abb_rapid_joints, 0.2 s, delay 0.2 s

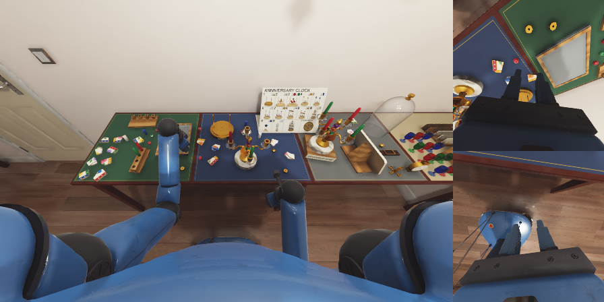R joints 0 -21 141 0 -110 163, 320 -215 901, 18 0 -98, 28 -96 5, 35. L joints 0 20 108 0 -110 -40, 577 217 969, 30 0 -95, 61 77 19, 31. Torso joints 682. Base. Head -1 54. Camera 103 -1 1597, 58 -1 -81, -1 -100 0
T_ROB_R: MoveAbsJ [0.0,-20.7,140.9,0.1,-109.9,163.3], vmax, fine, tool0;
T_ROB_R: g_MoveTo 35.1;
T_ROB_L: MoveAbsJ [0.1,19.6,108.3,-0.1,-110.5,-40.1], vmax, fine, tool0;
T_ROB_L: g_MoveTo 31.1;
Set_torso [681.5];
Set_base [0.0,0.0,0.0];
Set_head [-0.6,54.4];

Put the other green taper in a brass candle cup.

T_ROB_R: MoveAbsJ [0.0,-20.0,142.1,0.1,-111.8,163.3], vmax, fine, tool0;
T_ROB_L: MoveAbsJ [0.0,20.4,109.0,-0.1,-111.9,-40.1], vmax, fine, tool0;
Set_torso [644.7];
